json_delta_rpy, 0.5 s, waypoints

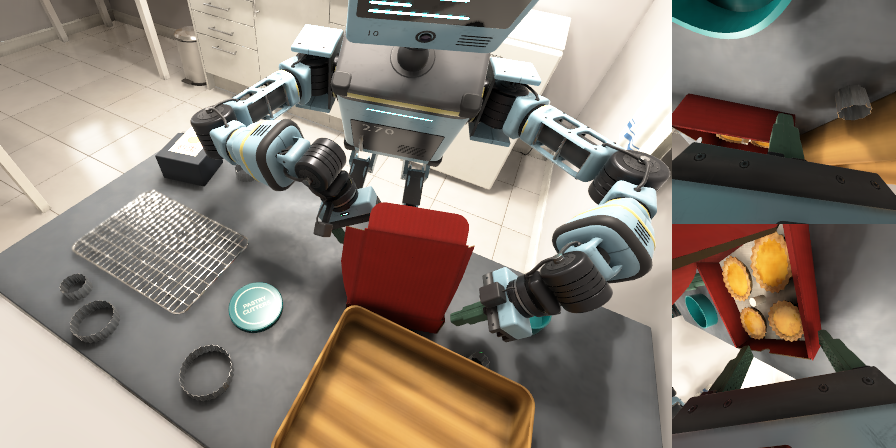R 523 -3 75, -2 53 -85, 4 -85 -53, 92. L 632 194 38, 3 -56 -83, 100 5 0, 0. Base. Camera 982 3 628, -65 -12 -75, -24 97 6

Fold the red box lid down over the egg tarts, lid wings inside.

{"right": {"position": {"x": -10.5, "y": 13.5, "z": -3.2}, "rotation": {"roll": 0.0, "pitch": 0.1, "yaw": -2.0}}, "left": {"position": {"x": 2.6, "y": -22.1, "z": -1.4}, "rotation": {"roll": 0.1, "pitch": 0.0, "yaw": -2.6}}, "base": {"forward": 0.0, "left": 0.1, "turn_left": 0.0}}
